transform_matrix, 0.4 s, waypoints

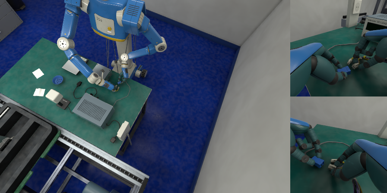R 387 168 22, -47 17 -87, 34 94 0, 3, tips 15 34 124, 16 58 125, 7 45 63. L 325 187 26, 58 -32 -74, -44 -90 4, 4, tips 17 -33 124, 15 -61 126, 6 -45 62. Base. Camera 881 613 1297, -37 -12 -92, -40 92 5
right matrix: -0.816 0.339 -0.468 0.387 0.292 0.941 0.173 0.168 0.499 0.004 -0.867 0.022; gripper: 0.003; thumb: 0.015 0.034 0.124; index: 0.016 0.058 0.125; middle: 0.007 0.045 0.063
left matrix: 0.680 -0.444 0.584 0.325 -0.305 -0.895 -0.325 0.187 0.667 0.042 -0.744 0.026; gripper: 0.004; thumb: 0.017 -0.033 0.124; index: 0.015 -0.061 0.126; middle: 0.006 -0.045 0.062
base: 0.000 0.000 0.000

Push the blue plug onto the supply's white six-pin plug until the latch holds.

right matrix: -0.816 0.341 -0.467 0.388 0.294 0.940 0.174 0.168 0.498 0.005 -0.867 0.023; gripper: 0.001; thumb: 0.016 0.042 0.122; index: 0.017 0.051 0.123; middle: 0.007 0.045 0.062
left matrix: 0.704 -0.344 0.621 0.336 -0.231 -0.938 -0.258 0.183 0.671 0.038 -0.740 0.023; gripper: 0.000; thumb: 0.019 -0.050 0.118; index: 0.018 -0.042 0.119; middle: 0.006 -0.044 0.063
